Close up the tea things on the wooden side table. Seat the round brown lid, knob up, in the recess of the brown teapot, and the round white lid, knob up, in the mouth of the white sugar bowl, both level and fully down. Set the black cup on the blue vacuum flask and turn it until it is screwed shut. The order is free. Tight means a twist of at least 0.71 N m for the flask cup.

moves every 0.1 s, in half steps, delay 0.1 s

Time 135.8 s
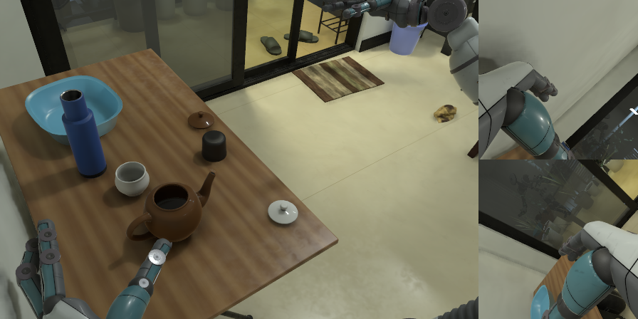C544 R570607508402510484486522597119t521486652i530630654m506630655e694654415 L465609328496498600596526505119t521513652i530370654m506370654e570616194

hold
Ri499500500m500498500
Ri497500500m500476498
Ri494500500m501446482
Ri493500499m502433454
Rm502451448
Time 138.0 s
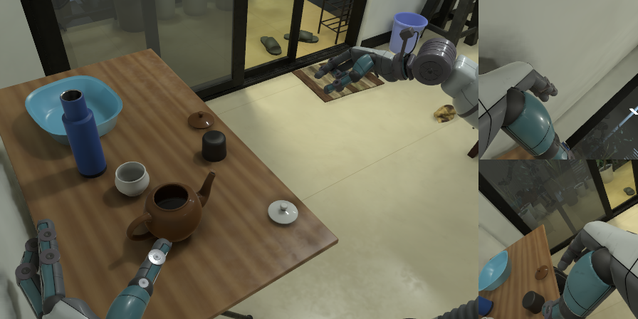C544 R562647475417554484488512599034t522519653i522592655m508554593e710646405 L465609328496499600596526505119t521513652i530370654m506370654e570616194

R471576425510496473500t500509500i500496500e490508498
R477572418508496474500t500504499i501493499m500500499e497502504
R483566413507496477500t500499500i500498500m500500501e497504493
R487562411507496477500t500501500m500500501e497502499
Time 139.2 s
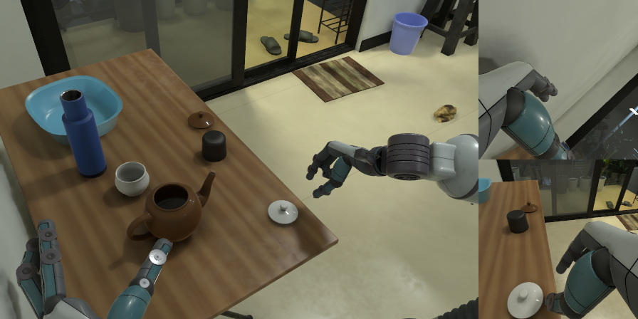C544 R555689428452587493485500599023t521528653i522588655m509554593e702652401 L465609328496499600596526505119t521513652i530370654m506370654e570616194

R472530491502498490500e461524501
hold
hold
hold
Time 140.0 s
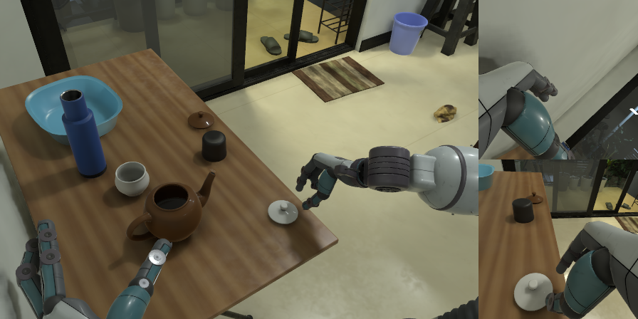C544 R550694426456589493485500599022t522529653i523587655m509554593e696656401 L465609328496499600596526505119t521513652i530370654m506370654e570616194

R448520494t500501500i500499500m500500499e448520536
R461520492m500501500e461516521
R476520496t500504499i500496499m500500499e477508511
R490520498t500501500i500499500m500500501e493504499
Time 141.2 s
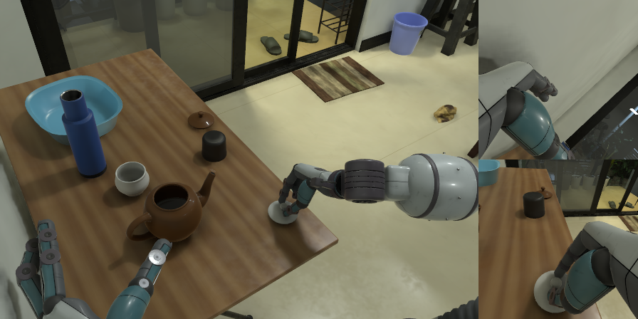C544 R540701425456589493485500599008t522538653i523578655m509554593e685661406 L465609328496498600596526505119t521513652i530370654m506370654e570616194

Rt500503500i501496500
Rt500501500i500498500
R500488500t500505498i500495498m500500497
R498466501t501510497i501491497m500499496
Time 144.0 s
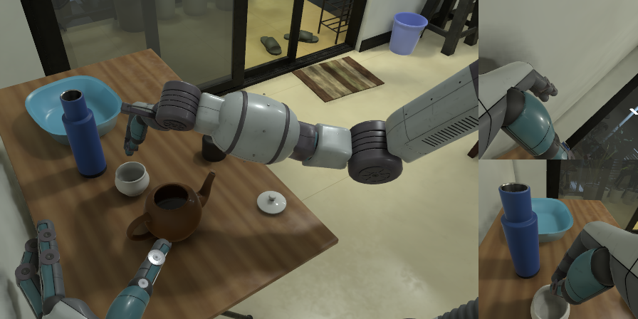C544 R440673445457589489476500597000t521549653i525566655m509554586e585654423 L465609328496498600596526505119t521513652i530370654m506370654e570616194

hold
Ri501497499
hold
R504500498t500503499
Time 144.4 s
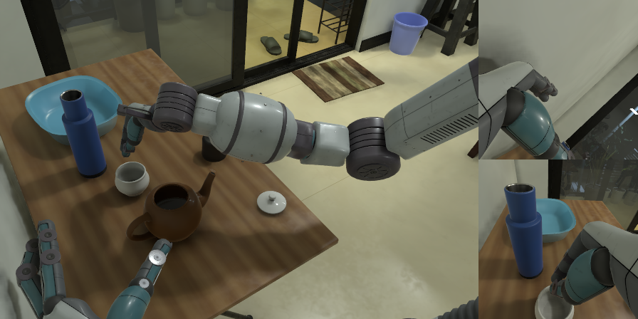C544 R439673445456589489476500597000t521549653i525565655m509554586e583653424 L465609328496499600596526505119t521513652i530370654m506370654e570616194

R528500498t500497500i499503501m500500501
R556498496500502500500t500486500i498515501m500500505
R585496493t500482500i497521500m500500507
R602494491500504500500t500482500i498520500e586534508
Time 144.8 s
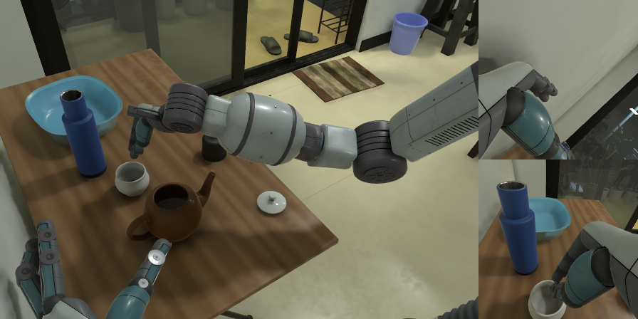C544 R446672444456589489476500597001t521542653i524573656m509554589e588655424 L465609328496498600596526505119t521513652i530370654m506370654e570616194

R614494493500504500500i499511499e596532512
R615494490500504500500t500495500i499504499e599528508
R617496489499504498500e600524506
R617496489499504498500e601522503
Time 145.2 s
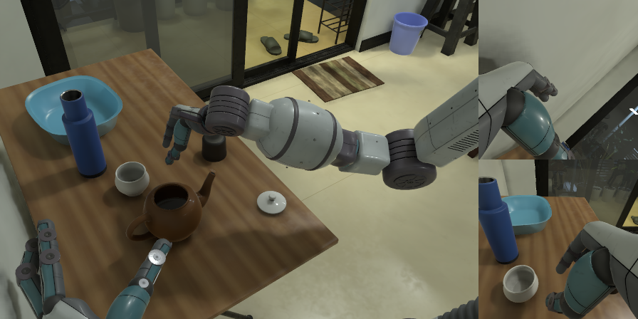C544 R472671442455589491479499598023t521528653i522588655m509554593e612663426 L465609328496498600596526505119t521513652i530370654m506370654e570616194

R617498491e603518502
R617502489499504498500t500501500e606512500
R615510490e610508499
R615518490500504500500e615504494
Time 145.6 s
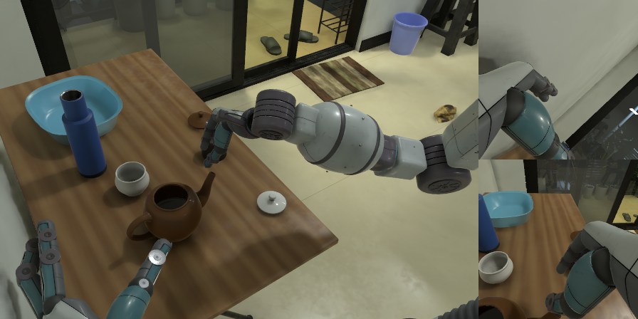C544 R492671440455589492481500598023t521528653i522588655m509554593e628665426 L465609328496498600596526505119t521513652i530370654m506370654e570616194

R615528490e621500494
R613528491500504500500e622492491
R613530491e621484489
R613532491499504498500e624478486
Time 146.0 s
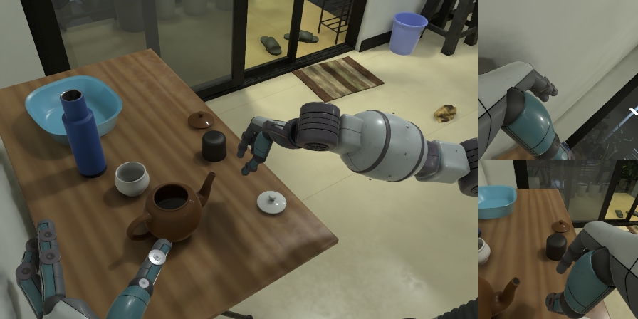C544 R515676438454589493484499599022t521529653i522588655m509554593e652665425 L465609328496498600596526505119t521513652i530370654m506370654e570616194

R612534489e624472486
R608534489499504498500e620466483
R594544489e607466478
R572550488500504500500e584472476
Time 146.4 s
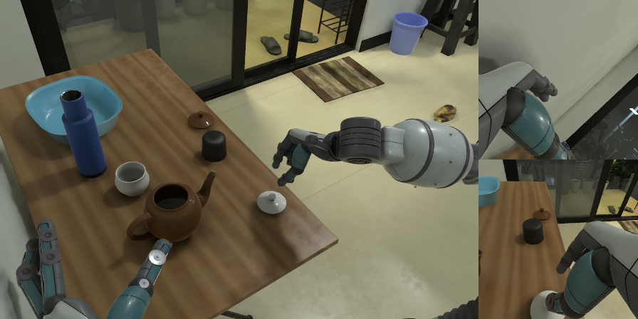C544 R540684435454589493486500599022t521529653i522588655m509554593e683658421 L465609328496498600596526505119t521513652i530370654m506370654e570616194

R531552490
R492542493500502500500
R479524497
hold
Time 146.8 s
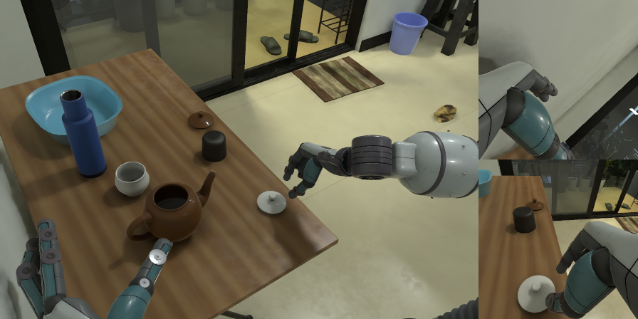C544 R542692434454589494487500599022t521529653i522588655m509554593e687657418 L465609328496498600596526505119t521513652i530370654m506370654e570616194

hold
hold
hold
R484508499t500503500i500497500
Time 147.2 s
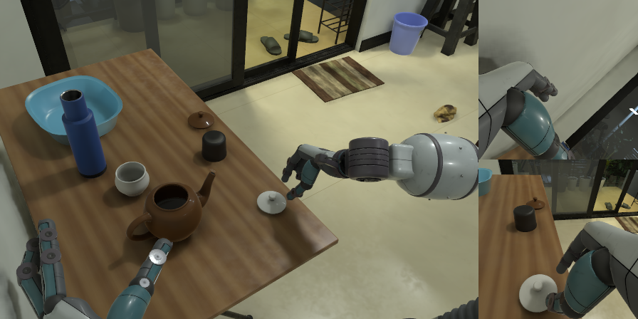C544 R542692434454589494487500599022t521529653i522588655m509554593e686658417 L466609328496498600596526505119t521513652i530370654m506370654e570616194

R468516498t500502500i500498500
R458522496t501506499i501494499m500500498e460518495
R463524496t500501500i500498500m499500500e463516496
R474522497t500502500i500498500e476512496
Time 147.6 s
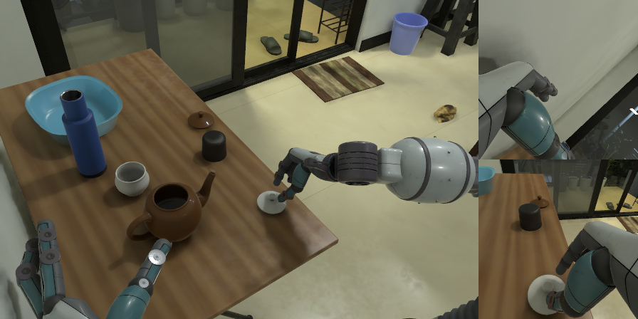C544 R536696433454589494487500599017t522532653i523584654m509554592e681660416 L465609328496498600596526505119t521513652i530370654m506370654e570616194

R488522497t500505499i500495499m500500497e488506494
R496520500t500501500i500499500m500500501e498502496
R500516500t500503501i501497501e501500497
R500512500i500499501e502500499
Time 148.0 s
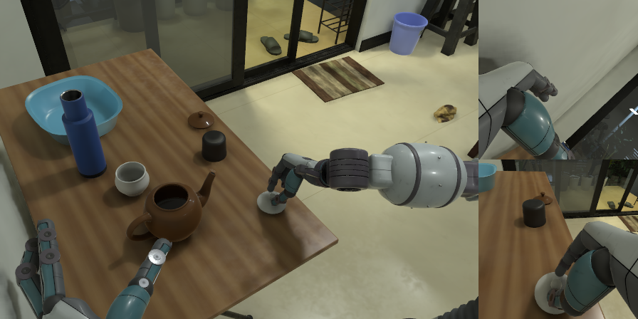C544 R533700433454589494487500599013t522535652i523582654m508554591e677662415 L465609328496498600596526505119t521513652i530370654m506370654e570616194

R500504500t500503500i501496500
Rt500505500i501494500
Rt499505500i500495500
Rt500504500i500495500
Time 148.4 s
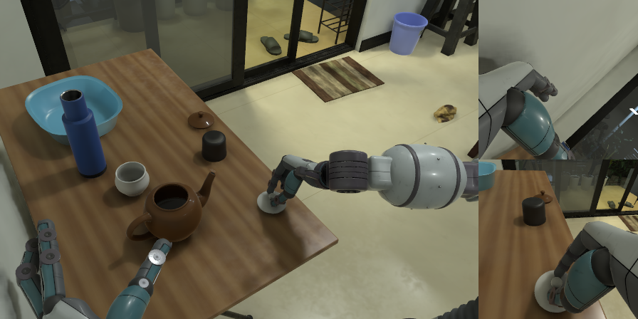C544 R533701433454589494487500599006t522539654i524577655m508554593e678662415 L465609328496499600596526505119t521513652i530370654m506370654e570616194

Rt500501499i500498499
Rt501505498i501494498m500500498
Rt501510497i502489497m500499496
Rt501512497i502488497
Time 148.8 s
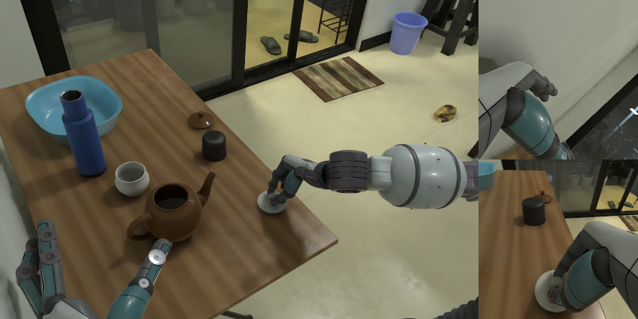C544 R533701433454589494487500599005t522539653i524576655m508554592e678662415 L465609328496499600596526505119t521513652i530370654m506370654e570616194

Rm501500496
Rt501512497m501500496
R500486500m500500496
R498464501m500500496
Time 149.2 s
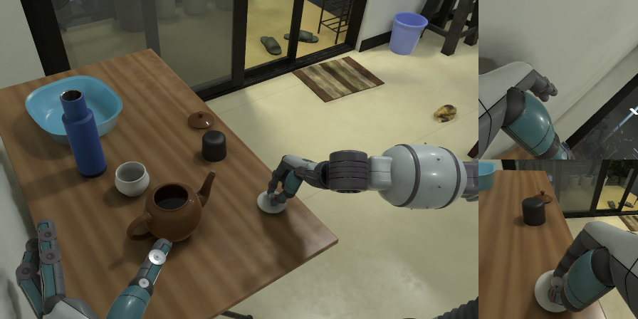C544 R533701433455589494487500599004t522540653i524575655m509554587e678662415 L465609328496498600596526505119t521513652i530370654m506370654e570616194

R492440502e484502514
R479426503500498500500m500500496e469506519
R458420504e444512522
R435418508500496500500m500500497e415518522
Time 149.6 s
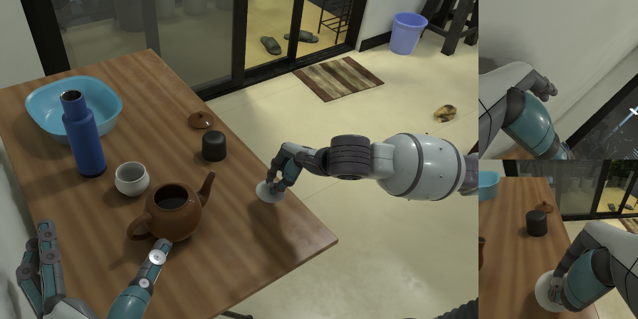C544 R530689433454589494486500599004t521540653i524575655m509554582e675662417 L465609328496498600596526505119t521513652i530370654m506370654e570616194

R420418509m500501498e396520523
R417420511500496500500e387518523
R410426512500496500500m500502498e381512521
R404436512500496500500e378506518
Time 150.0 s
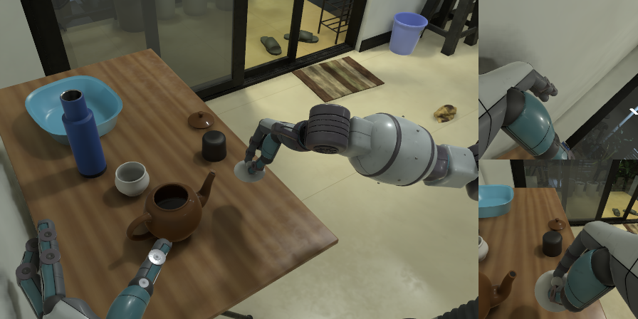C544 R515672435454589493484500599004t521540653i524575655m509555580e656666422 L465609328496498600596526505119t521513652i530370654m506370654e570616194

R396454514500496500500e381500515
R391480514500496500500e387496509
R387500514500496500500e396492505
R385512515501496502500e403490502
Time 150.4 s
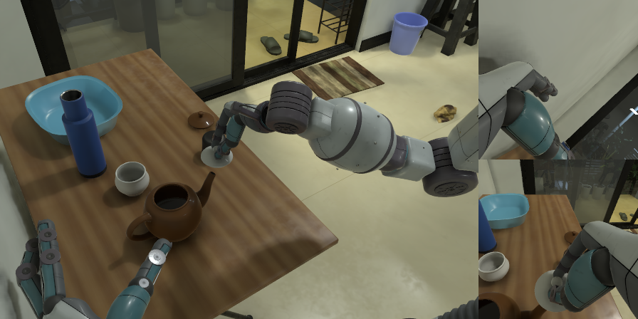C544 R491665438455589491481500598005t521540653i524575655m509556579e626666425 L465609328496499600596526505119t521513652i530370654m506370654e570616194

R385516515501496502500e408486502
R387520514501496502500e411482500
R387516514501496502500e411478498
R387518514501496502500e411476498
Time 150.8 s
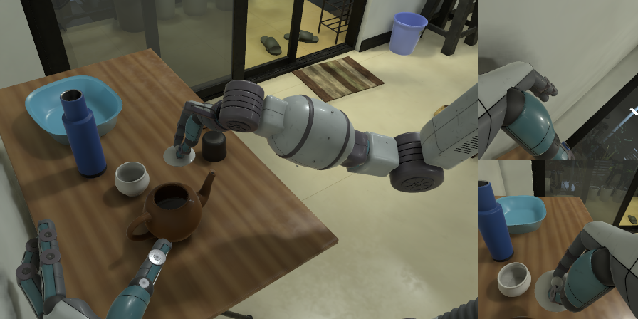C544 R468668441456589490478500598005t521540653i524575655m509556579e607662425 L465609328496499600596526505119t521513652i530370654m506370654e570616194

R387520514501496502500e412474497
R390518515499496503500e413468495
R402514513e424468494
R426512508501498502500
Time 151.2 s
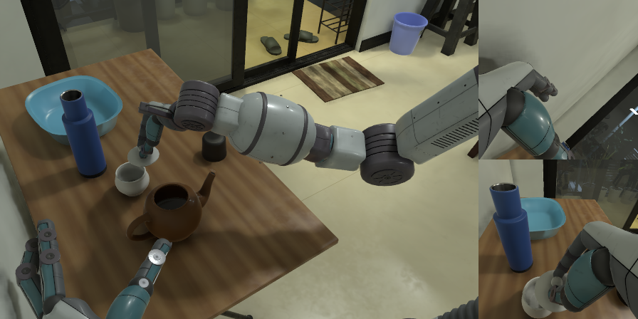C544 R448671444456589489476501597005t521540653i524575655m509556579e593657424 L465609328496498600596526505119t521513652i530370654m506370654e570616194

R456512505
R481504502
hold
hold
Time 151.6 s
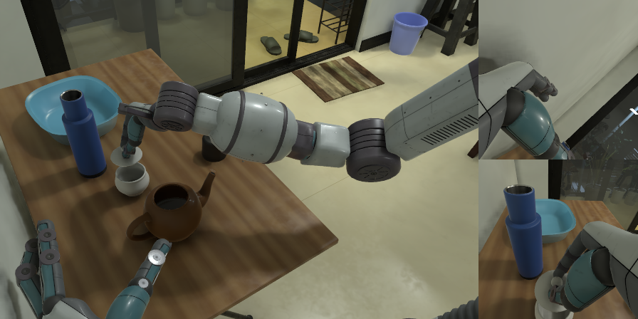C544 R440672445456589489475500597005t521540653i524575655m509556579e584653424 L465609328496499600596526505119t521513652i530370654m506370654e570616194

hold
R501518497
R503534496
R503542496
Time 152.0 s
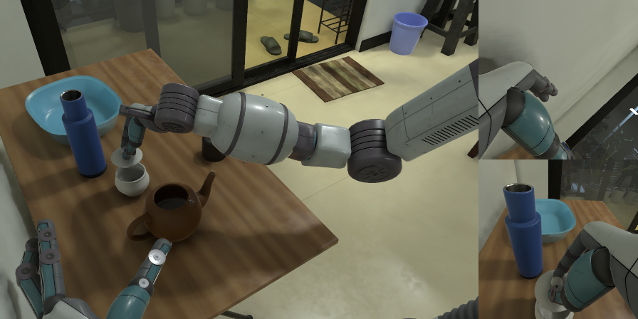C544 R440674445455589489476500597005t521540653i524575655m509556579e584654423 L465609328496499600596526505119t521513652i530370654m506370654e570616194

R503534496
R501528497
R501524497
R500520500
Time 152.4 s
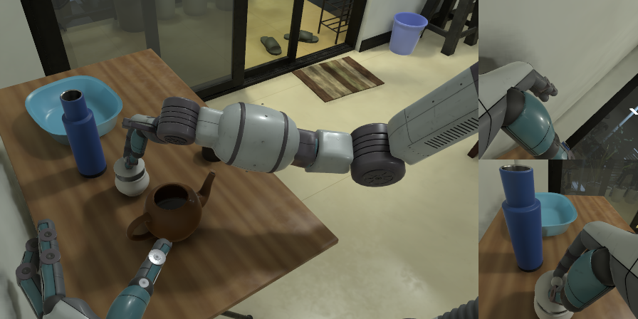C544 R440681444455589489476500597005t521540653i524575655m509556579e586655422 L465609328496499600596526505119t521513652i530370654m506370654e570616194

R500518500
R501518502
R501514502
R502510499
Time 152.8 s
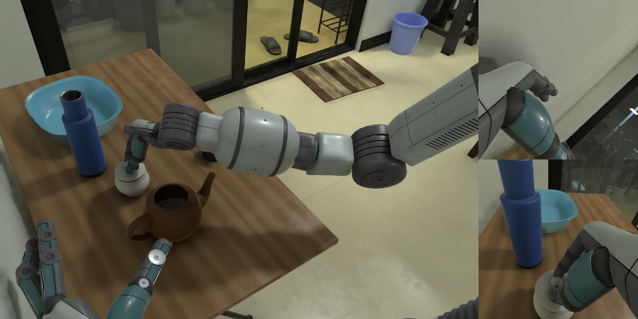C544 R440685444455589489475500597005t521540653i524575655m509556579e587656421 L465609328496499600596526505119t521513652i530370654m506370654e570616194

hold
R500500500
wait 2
R500500500500498500500t501506498i500494498
R500500500500496500500t499500500i500499500
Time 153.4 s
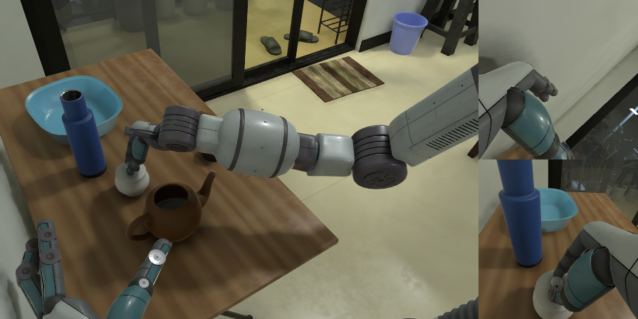C544 R440686444455589489475500597005t522540653i524575655m509556579e587656421 L465609328496499600596526505119t521513652i530370654m506370654e570616194

R500500500500496500500t500499500i500501500
hold
R500500500t500499500i500501500
Ri500501500
Rt500495500i499505500m500500501
Rt500492500i499508500m500501504
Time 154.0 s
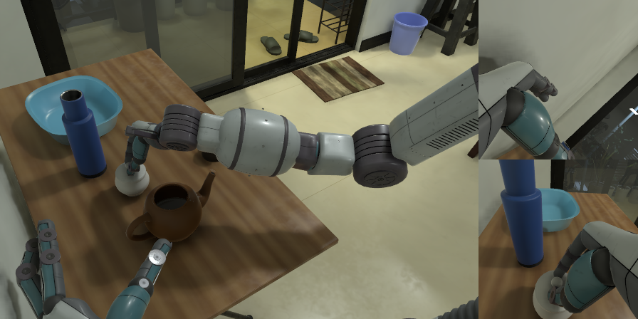C544 R440686444456589488473500596008t521538653i524577655m509556579e587656421 L465609328496499600596526505119t521513652i530370654m506370654e570616194

Rt500494500m500500506
Ri499503500m500498510
Rm500499505
R503488501500498500500t500499500i499501499m500500503e504498514 L500502513t500497501i500503501m500503500
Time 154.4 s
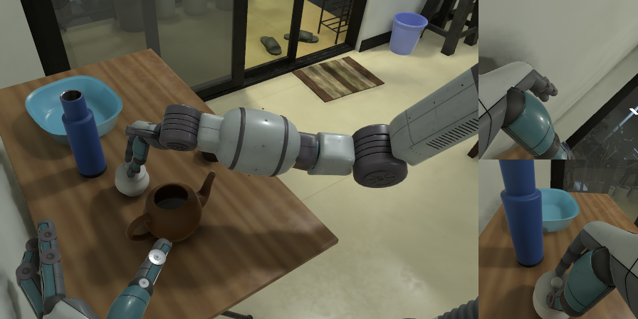C544 R440686444456589488474500596018t521531653i523585655m509555585e587656421 L465609328496499600596526505119t521513652i530370654m506370654e570616194

R510466502502494499500t500496500i499504499m500500503 L502504537499500498500t500496501i500505501m500505500
R518448509503488496500t500499500i500502500m500500503 L505508566496498495500t500496501m500505500
R524440513505480496500t500496500i499504500m500500503 L505510590496498495500t500496501i500504500m500505500
R533444524508474494500t500494500i499506500m500500502 L503516605495498494500t500496501i500501500m500501500
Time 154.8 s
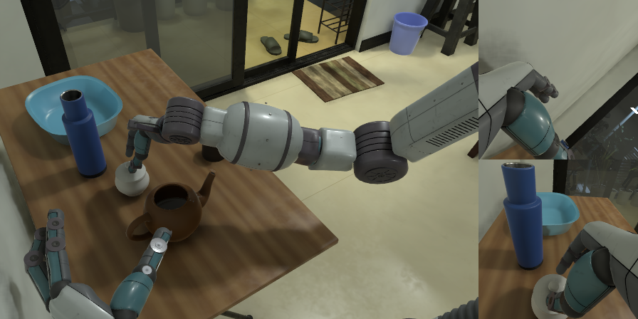C544 R442680444457589487470499595022t521529653i522587655m509555590e589655425 L466610335495500600597525505114t522510653i530375655m506374654e570623200

R541452529510470493500t500490500i499509500 L497516610495498494500t500490502i500505501m500502500
R546460536509466491500t500489500i499511500m500499502 L492516610495496494500t500499500i500501500m500501500
R547466538509464491500t501488500i500511500e545474585 L487516608495496494500t500497500i500503500m500502500
R547468539509464491500t500488500i500511500 L480516607495496494500t500504499i500498499m500501500
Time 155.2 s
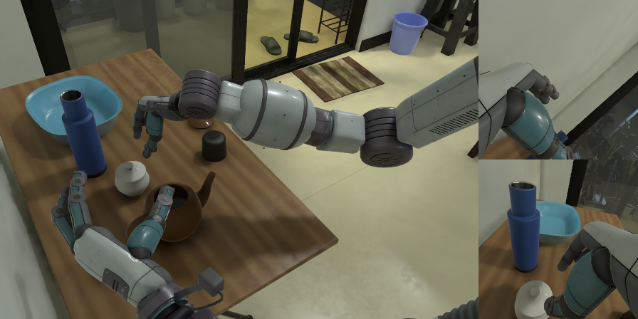C544 R450670450464592486451494587035t521520653i521596655m509555592e596653437 L465613356494503600598521505104t522503655i530379655m506377654e570644223

R547472539511464490500t500488500i500511500 L470516605495496494500
R547474539511464490500t500489500i500511500 L465518603494496492500i500498500e474536623
R546472540509464491500t500490500i500509500 L459518601494496492500e469524617
R547468539509464491500 L454516599492496493500e466514616
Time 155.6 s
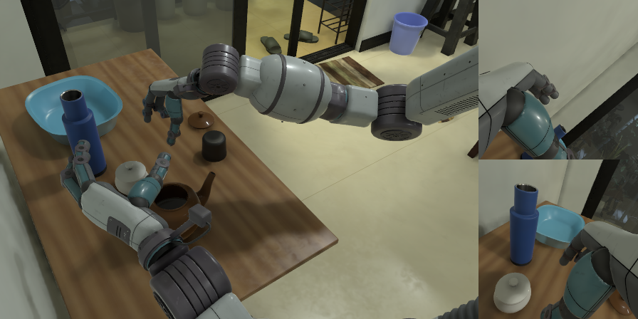C544 R460664457473595486431491572056t521506653i521610655m509554593e605647454 L460617378493507599598516506108t521506654i530378654m506378654e567655249

R547470539509464491500 L451518598492498493500e468510615
R547470539509464491500 L451516596495496494500e467502613
R547472539509464491500 L448518596495496494500e467494608
R547470539509464491500 L444516593495496494500
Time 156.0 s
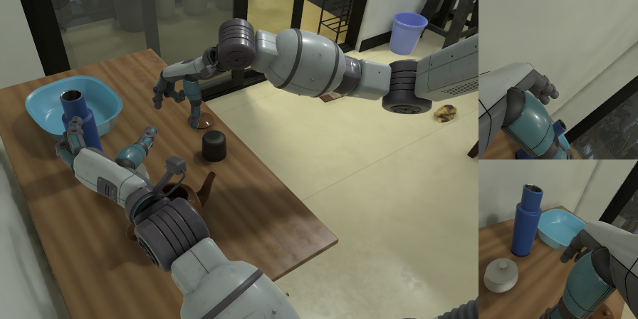C544 R471657466483598488414491549065t521499653i521615655m509554593e616636472 L449621400491511599599511507108t521506654i530378655m506378654e557656277

R547470539509464491500 L441516590492496493500
R547472538508464489500 L435520586492496493500
R547472538508464489500 L428518583494496492500
R547470538509464491500 L421516575495496494500
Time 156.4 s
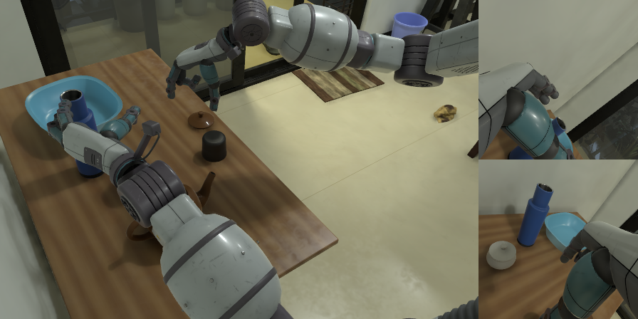C544 R480652472491599492404494529065t521499653i521615655m509554593e622627481 L439624417491516598599507508108t521506654i530378655m506378654e551652291

R547472538509466491500 L417516568493496494500
R540476534507470492500 L415516563493496494500e435434568
R530482526506478493500 L413514559495494494500e424418554
R518490516505486496500 L421514548495494494500e428418541
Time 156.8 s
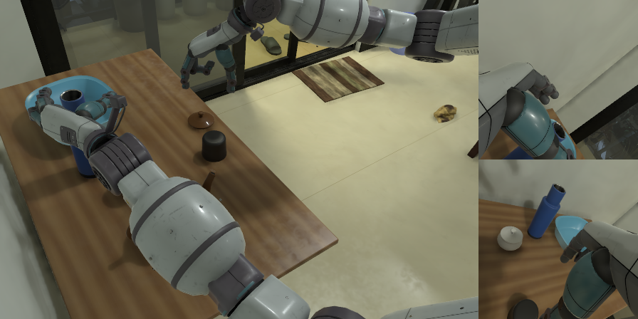C544 R489646480498600498400498506065t521499653i521615655m509554593e628616490 L423627432491519598600503509108t521506654i530378655m506378654e538640306

R508494507 L435508531e441426530
L459508517496498497500e463452520
L480502505e482478509
Le497496504
